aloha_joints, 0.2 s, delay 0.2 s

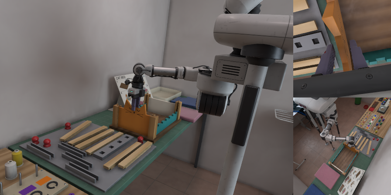R joints 77 96 -89 108 -84 89 30, 682 -188 925, 0 0 -100, 0 -100 0, 30. Torso joints 633. Base. Camera 100 805 1318, 44 -85 -27, -87 -48 10
[1.349, 1.674, -1.556, 1.880, -1.466, 1.549, 0.531, 0.27, 0.633, 0.000, 0.000, 0.000]

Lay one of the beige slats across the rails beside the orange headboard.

[1.286, 1.755, -1.458, 1.830, -1.359, 1.632, 0.654, 0.40, 0.632, 0.000, 0.000, 0.000]
